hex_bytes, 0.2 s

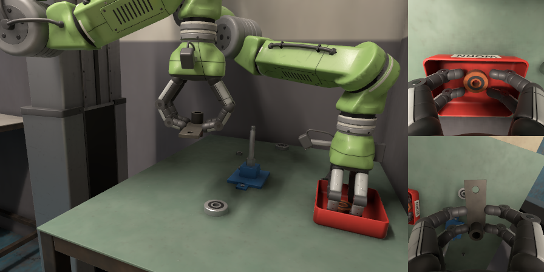R -11 113 483, 0 100 0, -99 0 14, 25, tips 17 -20 130, 18 21 129, -18 21 129, -18 -20 130. L 266 253 475, 0 100 0, 41 0 91, 40, tips 19 29 131, 18 -28 130, -18 -27 130, -18 27 130. Base. Camera 260, 1 25 97, 100 -3 0

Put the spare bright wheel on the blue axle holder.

800800800800800800EB880080080080080080080080080080080080080281570D80080080096C80080E8148007F381A8007ED81A80081181A800800800
